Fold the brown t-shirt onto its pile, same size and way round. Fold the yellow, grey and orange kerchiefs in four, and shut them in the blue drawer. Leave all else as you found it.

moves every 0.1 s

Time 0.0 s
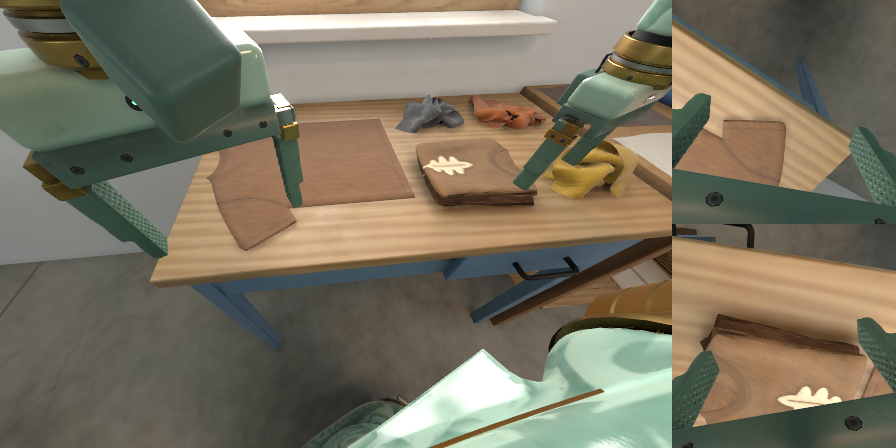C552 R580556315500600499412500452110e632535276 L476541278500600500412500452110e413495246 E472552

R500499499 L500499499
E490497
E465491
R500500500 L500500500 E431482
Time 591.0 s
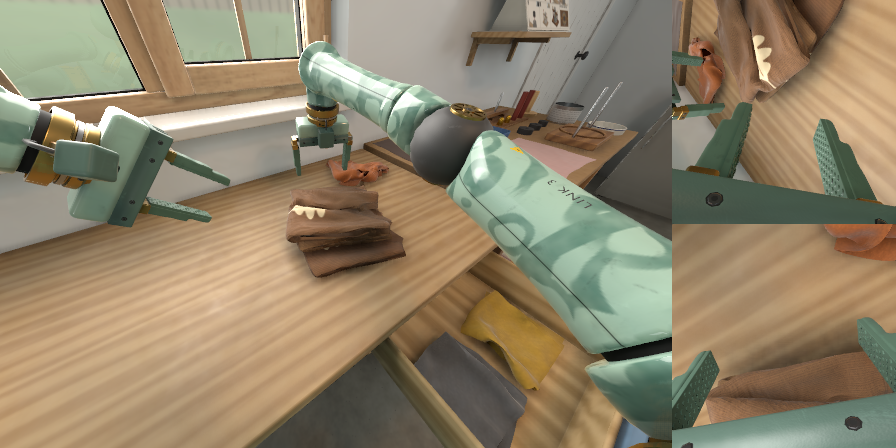C540 R493569381495599514597501526110e535527315 L456548314550570551451572450050e383522232 E477540

hold
R501501499
R500502499
R500504499
R500505499
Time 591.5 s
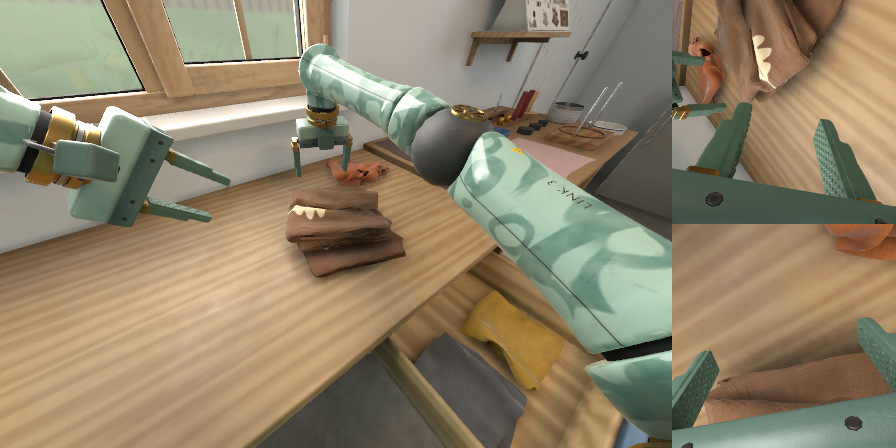C540 R493570381495599514597502526110e536528315 L456548314550570551451572450050e383522232 E477540

R501505499
R500505500
R500505499
R500505499499500501500
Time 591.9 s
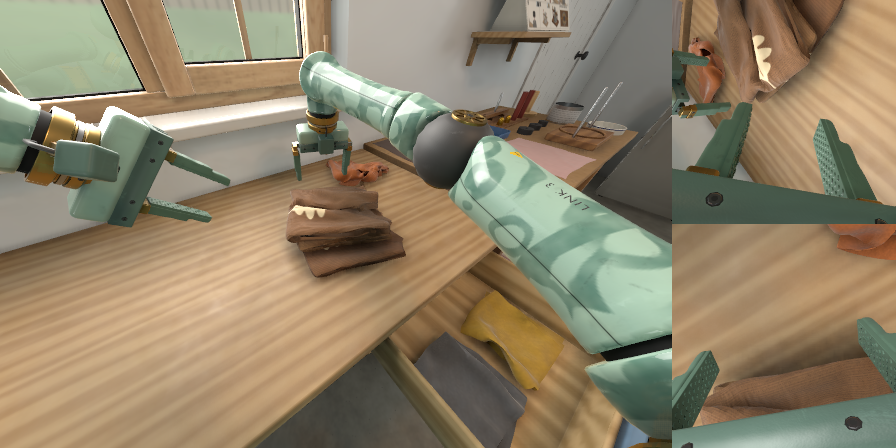C540 R493573381495599514597501526110e537529316 L456548314550570551451572450050e383522232 E477540

R500505499
R500505499
R500505499e502499501
R500505499
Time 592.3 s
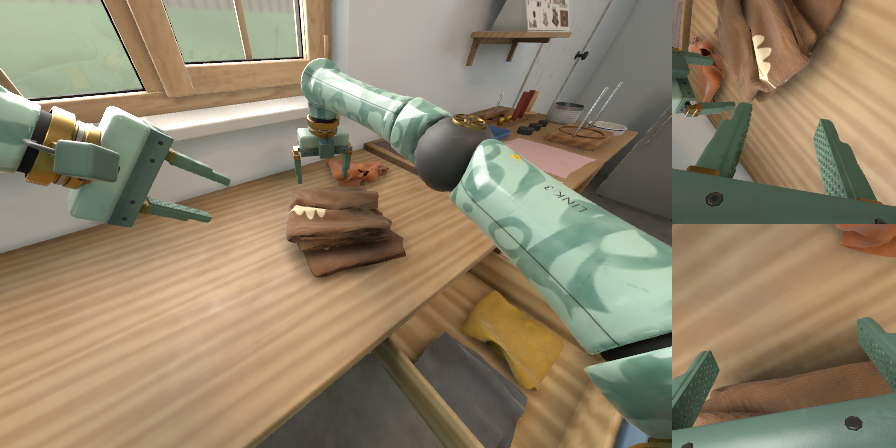C540 R493575381494599513597502526110e538530316 L456548314550570551451571450050e383522232 E477540

R500504499
R500505499
R500505499
R500505498
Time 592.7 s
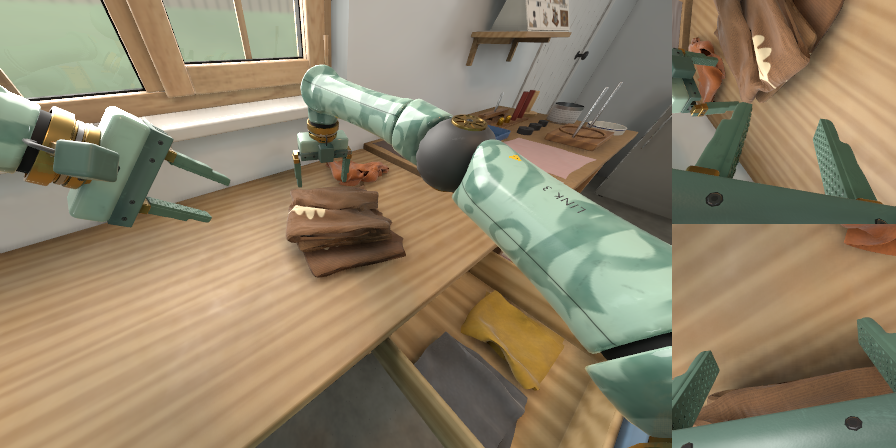C540 R493577381494599513597502526110e539531316 L456548314550570551451572450050e383522232 E477540

R500505498
R500505499
R500505499
R500505499499500500500
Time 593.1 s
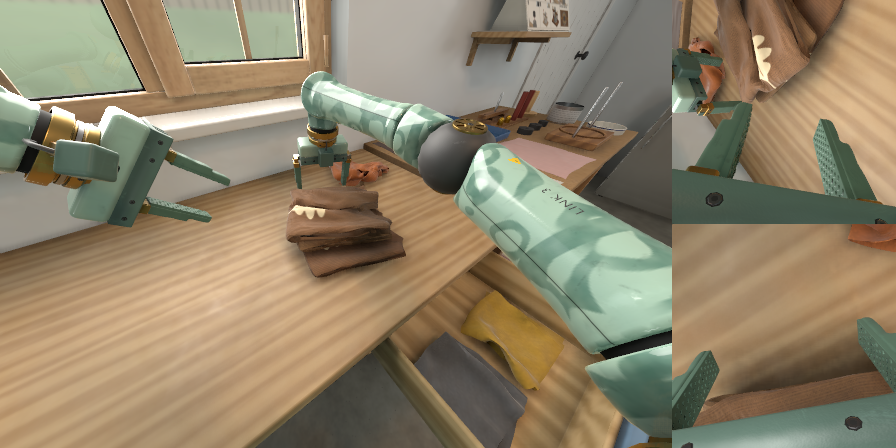C540 R493580380494599513597502526110e540532317 L456548314550570551451572450050e383522232 E477540

R500505499
R500505498
R500505498
R501505499500500499500
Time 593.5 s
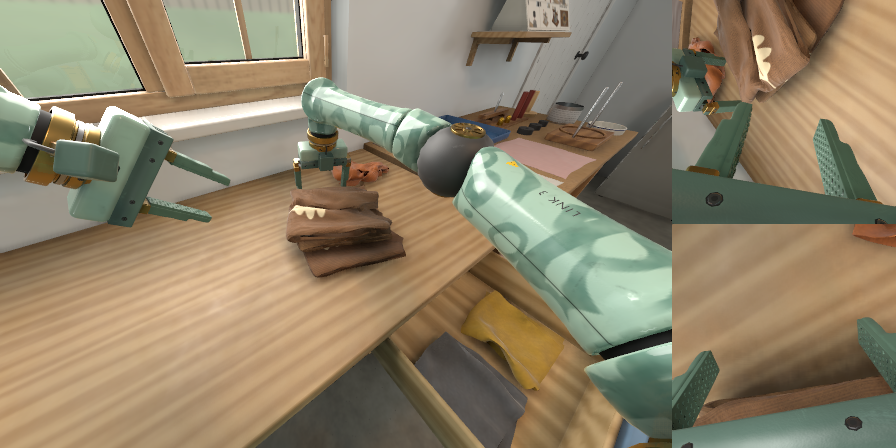C540 R492582380494599512597502526110e540533317 L456548314550570551451572450050e383522232 E477540

R500505499
R500505498
R501505498
R501505498499500500500
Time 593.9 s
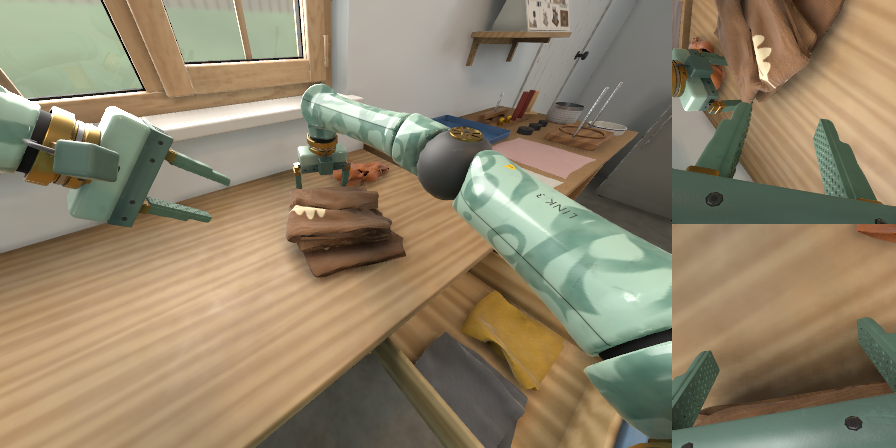C540 R493585380495599512597502526110e540534317 L456548314550570551451572450050e383522232 E477540

R500504497
R500504496
R501505497499500499500
R501505497
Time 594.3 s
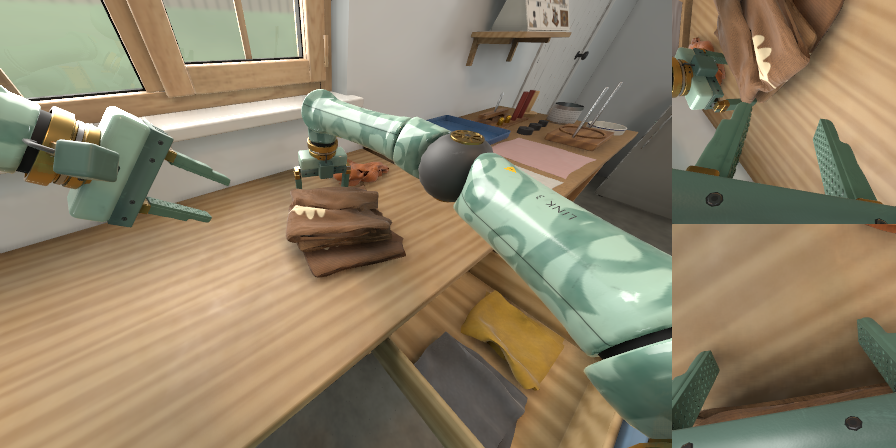C540 R493587379496599510597501526110e540536317 L456548314550570551451571450050e383522232 E477540

R500503496
R501501494499499500500
R501500493498498500500
R501500493498497500500
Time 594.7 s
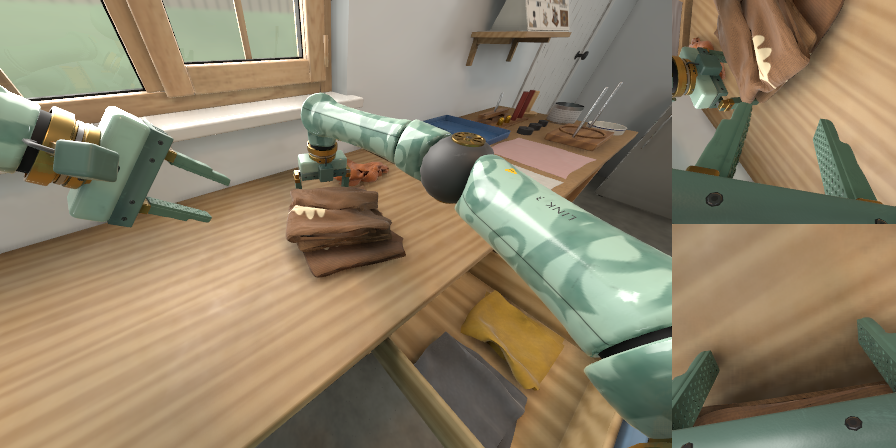C540 R493589377496600509596501527110e542536318 L456548314550570551451572450050e383522232 E477540

R501500493
R501499493499498499500
R500499493499498499500
R500499493499498500500
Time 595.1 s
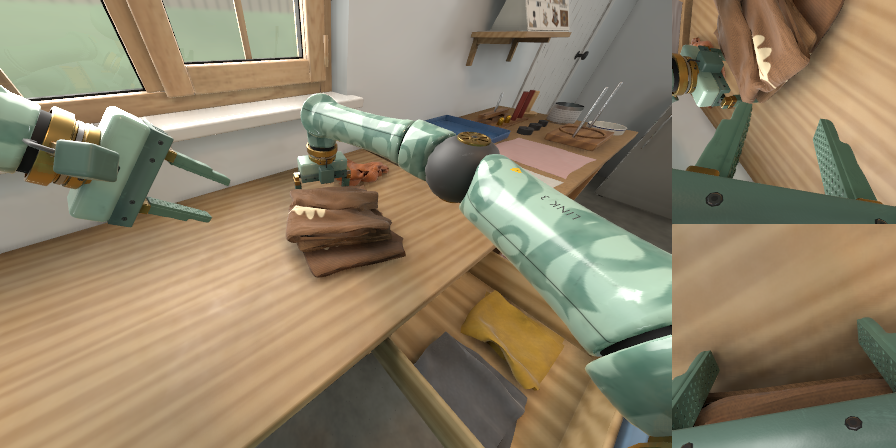C540 R493589374497600507595501530110e544536318 L456548314550570551451572450050e383522232 E477540

R500500493499498500500
R501499493499498500500
R500499493498498500500
R500499493498498500500
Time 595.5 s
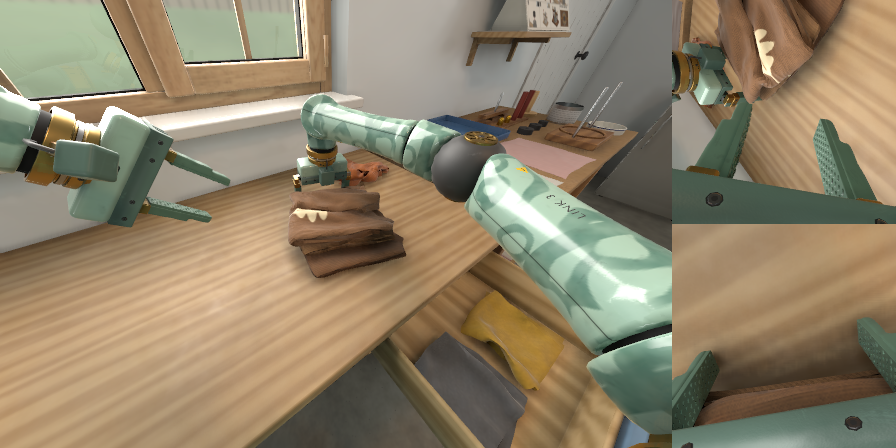C540 R493589371497600505594502533110e546536318 L456548314550570551451572450050e383522232 E477540

R500500493499497499500
R500499493499497499500
R500499493499498499500
R500499493499498500500
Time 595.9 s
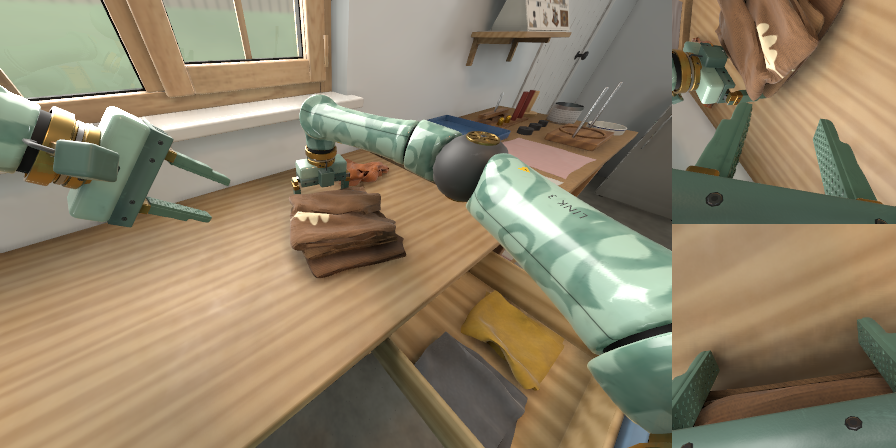C540 R493589369498600503593501536110e547536319 L456548314550570551451572450050e383522232 E477540

R500499493499497499500
R500499493499496499500
R500499493499496499500
R501499493499497499500
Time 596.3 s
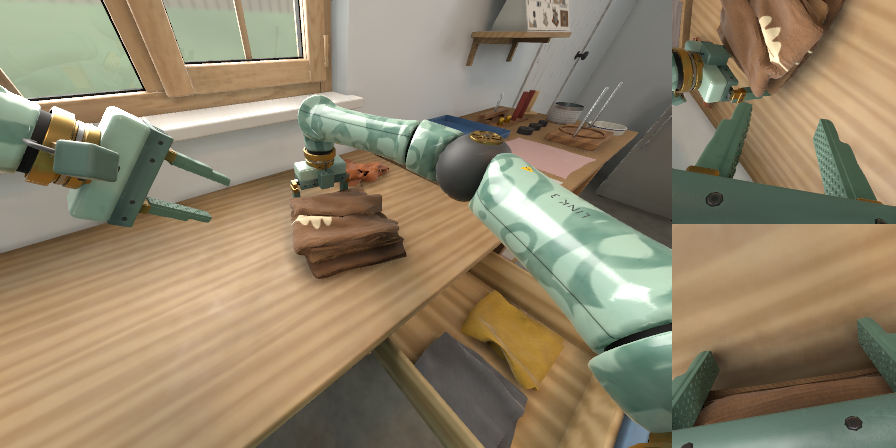C540 R493589366499600502591501541110e548536319 L456548314550570551451572450050e383522232 E477540

R500499494499497499500
R500500494
R500500495499498500500
R500500497499499500500
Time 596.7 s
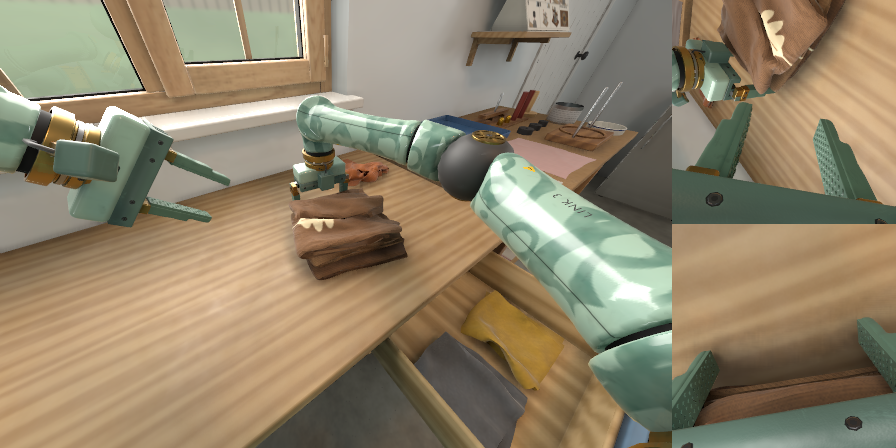C540 R493589364500600501590500544110e549536319 L456548314550570551451572450050e383522232 E477540

Re498496500
hold
hold
hold
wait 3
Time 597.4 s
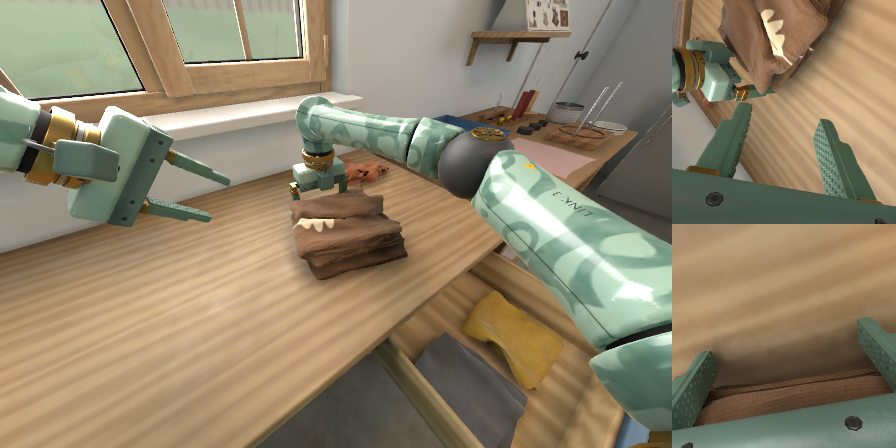C540 R492589364500600500590500544110e548535319 L456548314550570551451572450050e383522232 E477540

R501498498500499500500
R500498496
R500497495500498500500
R500497494500497500500 L500499499
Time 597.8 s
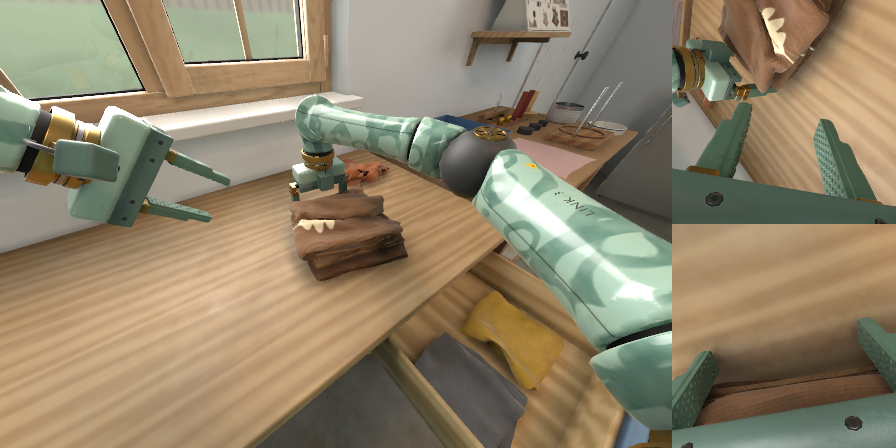C540 R492588363500600500589500546110e549535319 L456548314550570551451572450050e383522232 E477540

R501497494500497500500
R501497494500497500500
R501498494500497500500
R501498493500497500500
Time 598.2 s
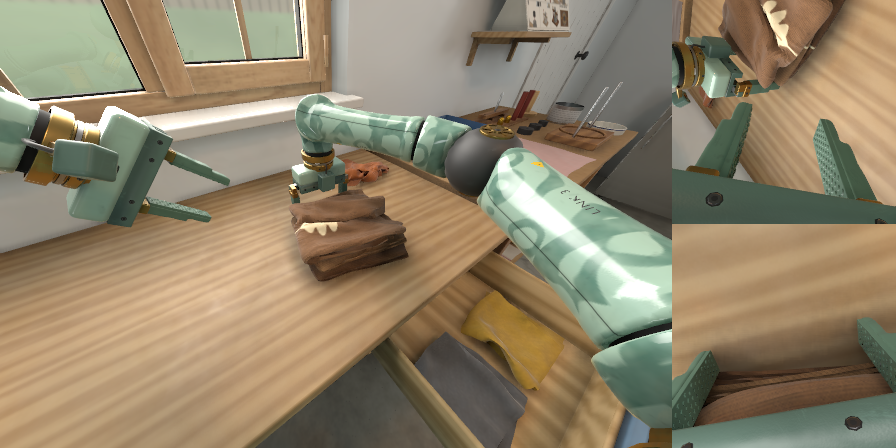C540 R492588361500600500587500550110e551534319 L456548314550570551451572450050e383522232 E477540

R501499493500497500500
R501499494500496500500
R501500494500496500500
R501500494500497500500
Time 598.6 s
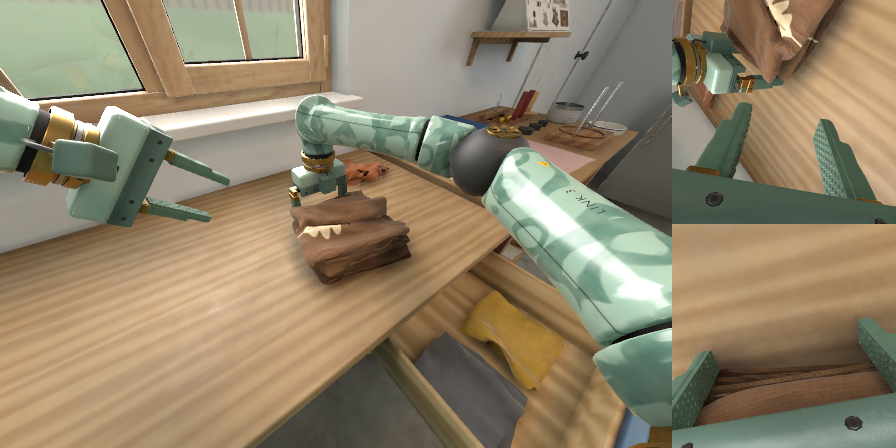C540 R493588358500600500584500554110e553534319 L456548314550570551451572450050e383522232 E477540

R501500495500497500500
R501499496
hold
hold
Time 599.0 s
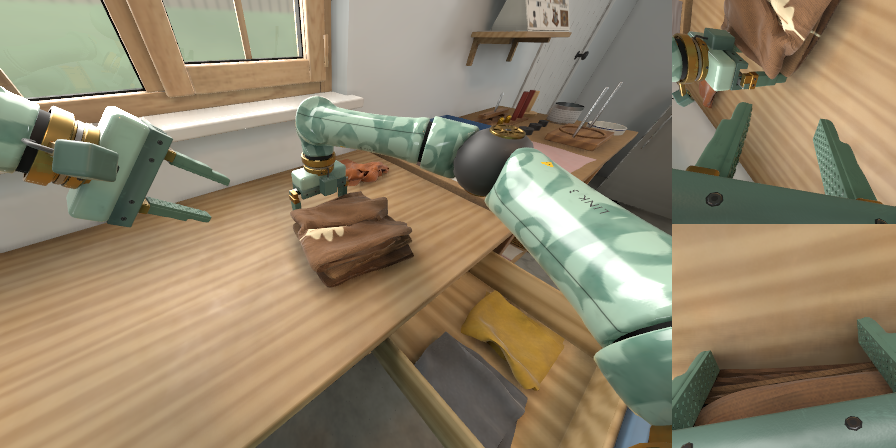C540 R493588357500600500583500556110e554534319 L456548314550570551451572450050e383522232 E477540

hold
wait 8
R498498503
R495495507
R494491508
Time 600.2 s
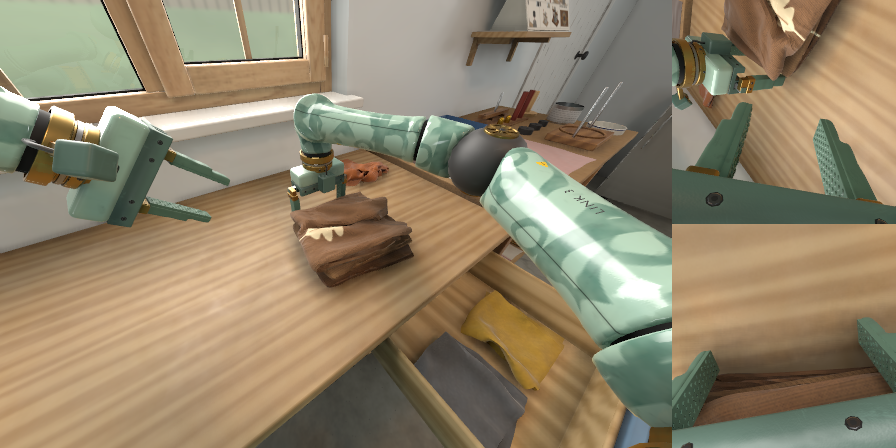C540 R492587358500600500583500556110e552534319 L456548314550570551451571450050e383522232 E477540

R494487507500501500496
R498481505501503500500
R500475502501504500500
R503469501500504500500
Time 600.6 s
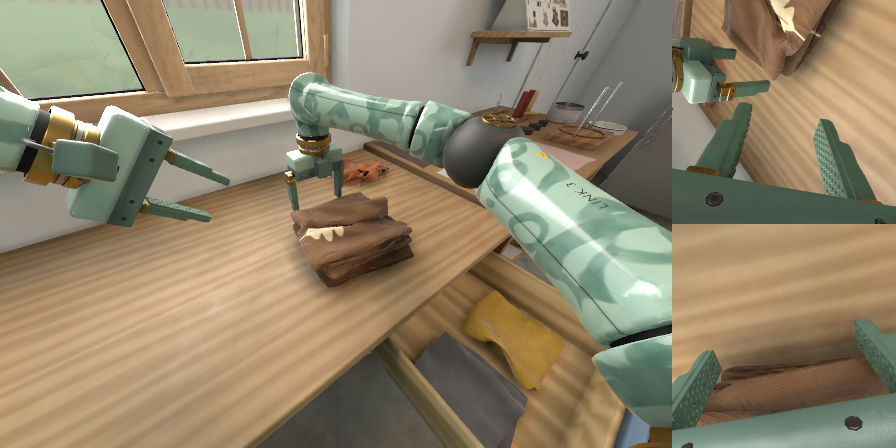C540 R491578361500600500585500553106e548530318 L456548314550570551451571450050e383522232 E477540

R503468501500504500494
R502470501500504500500
R502474500500505499496
R504479500500509499500
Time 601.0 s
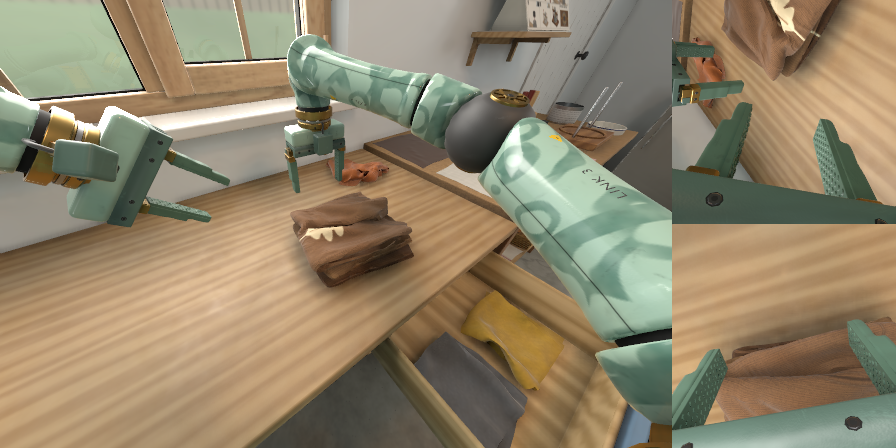C540 R492566361500600500588500547096e547524317 L456548314550570551451572450050e383522232 E477540

R505483499500513500495
R506485498500515500500
R507485496500515500497
R509485494500515500500
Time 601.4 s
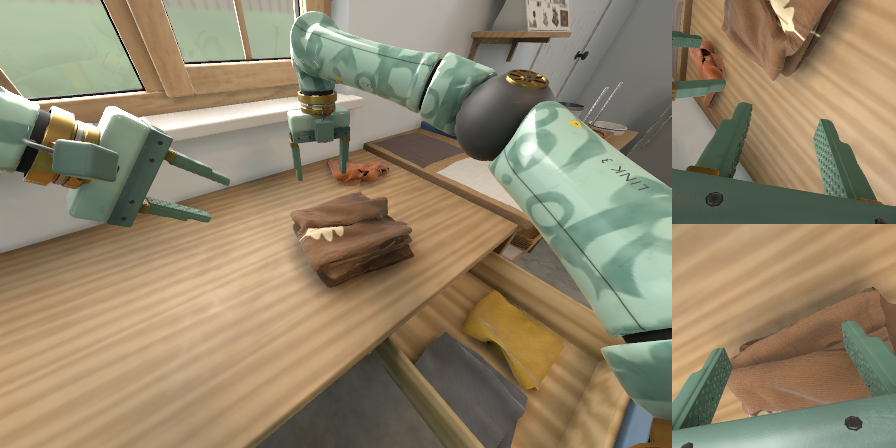C540 R494560360500600500596500527088e548519316 L456548314550570551451572450050e383522232 E477540

R511485493500515500495e514484496
R512487491500515500500
R512488491500516500496
R512490491500515500500
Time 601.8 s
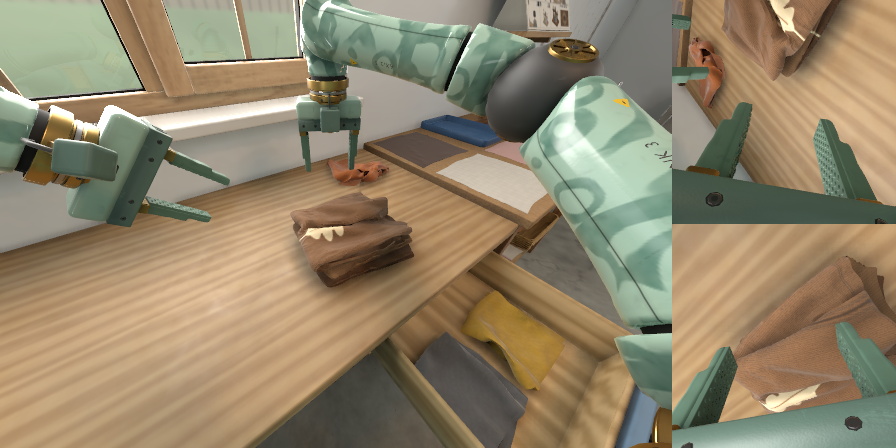C540 R499555357500600500600500504079e555513314 L456547314550570551451572450050e383522232 E477540

R512491490500515499496
R512491490500515499500
R512493490500516500495
R512495491500515500500
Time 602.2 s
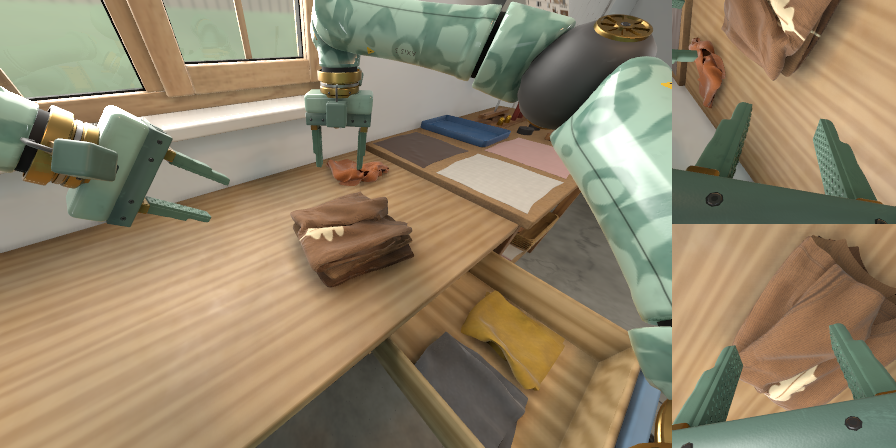C540 R503552353500600500599500485070e561509313 L456547314550570551451572450050e383522232 E477540

R511496492500515500500
R509497493500515500500
R509499493500515500497
R509500493500515500500
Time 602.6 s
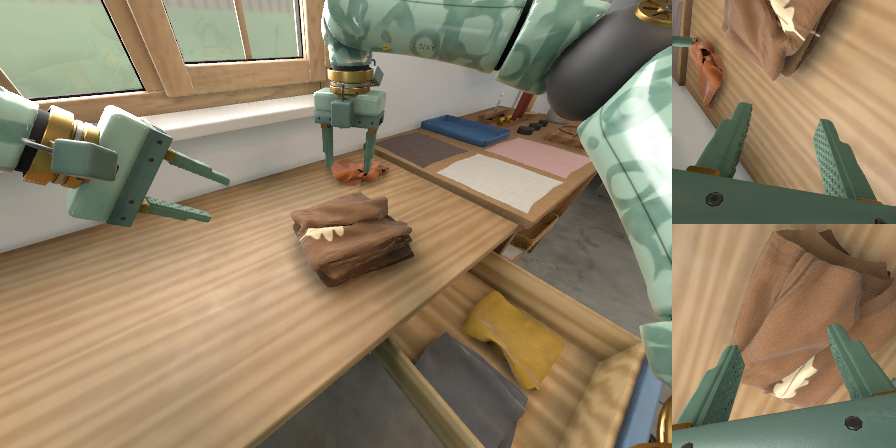C540 R508551350500600500592500461067e566507311 L456547314550570551451572450050e383522232 E477540

R509499493500515500500
R508499494500515500500
R508499494500515500496
R508500494500515500500
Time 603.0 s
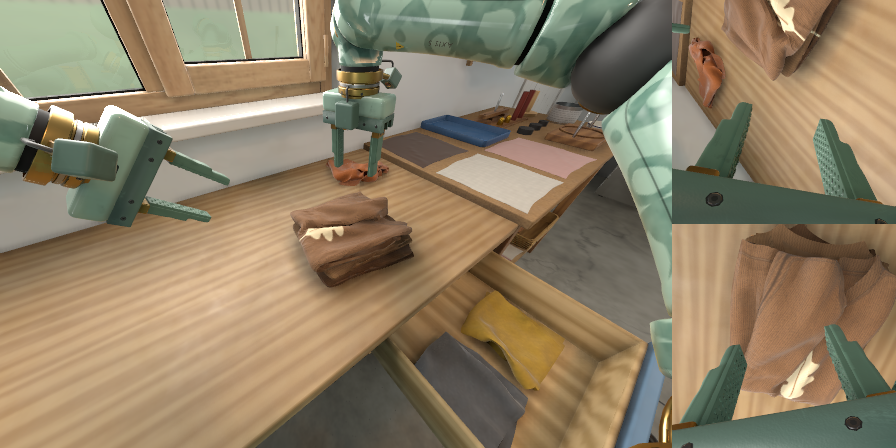C540 R511551348500600500581500442063e571505310 L456547314550570551451572450050e383522232 E477540

R508500494500516500500
R508501493500516500500
R507501493500515500500e508499498
R507501495500513500500e506501500
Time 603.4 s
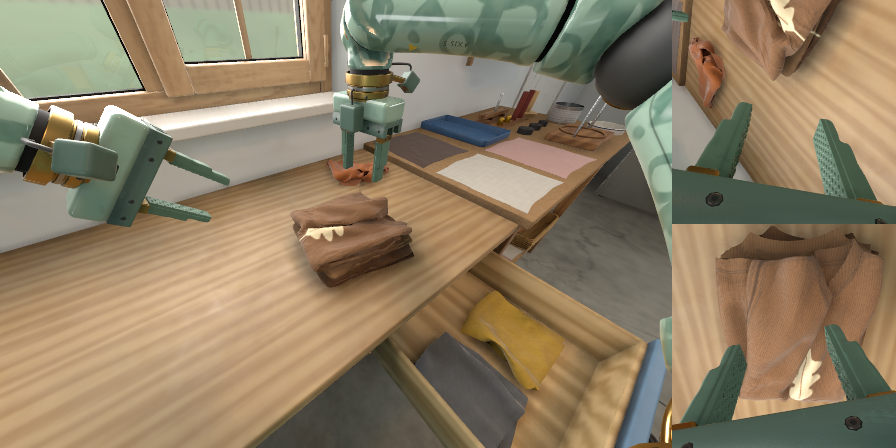C540 R514552346500600500568500427063e575503308 L456547314550570551451572450050e383522232 E477540

R506501496500512500497
R504501496500509500500
R503500497500506500500
hold
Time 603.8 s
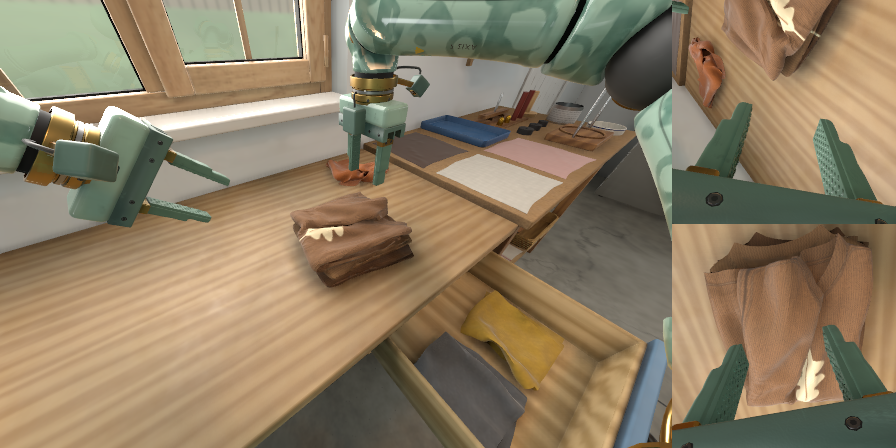C540 R515553344500600500557500418060e577503308 L456548314550570551451572450050e383522232 E477540

R501499499
hold
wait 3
R502502499500501500500
R503505498500502500505
